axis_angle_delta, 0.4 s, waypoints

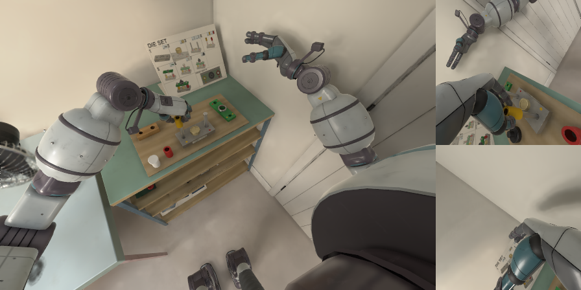R 680 -373 366, 56 83 -1, 83 -56 6, 119, tips 21 -14 152, 30 130 154, 6 130 155. L 638 -55 169, 39 -5 -92, 12 99 0, 22, tips 22 -36 153, 30 -80 154, 6 -77 154. Base. Camera 168 -28 653, 50 -22 -84, -40 -92 0

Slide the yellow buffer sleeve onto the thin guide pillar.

right position: 0.0 0.0 0.0; thumb: 0.0 0.0 0.0; middle: 0.0 0.0 0.0
left position: 0.0 0.0 -3.3; gripper: 0.7; thumb: 0.1 -1.3 -0.3; index: 0.0 0.8 -0.2; middle: 0.0 0.4 -0.2
base: 0.0 0.0 0.0
